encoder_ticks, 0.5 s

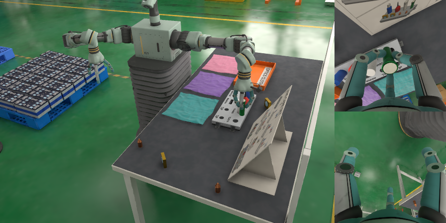R joints 98 44 -75 119 -124 133 119, 407 -195 166, 0 0 -100, 0 100 0, 142, tips 0 -82 147, 71 41 147, -71 41 147. L joints -29 96 37 76 -123 110 -41, 390 669 127, 15 4 -99, 98 10 15, 20, tips 0 13 146, 17 -9 146, -18 -11 146. Torso joints 252. Base. Camera 1607 954 990, -70 -41 -58, -45 89 -9
3159,2551,1199,3403,640,3562,3397,142,0,-82,147,71,41,147,-71,41,147,1723,3141,2471,2911,645,3303,1585,20,0,13,146,17,-9,146,-18,-11,146,252,0,0,2048

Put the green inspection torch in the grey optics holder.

3159,2551,1200,3403,640,3562,3397,142,0,-82,147,71,41,147,-71,41,147,1691,3122,2460,2984,687,3227,1611,5,0,5,142,2,-2,138,-4,-4,139,252,0,0,2048
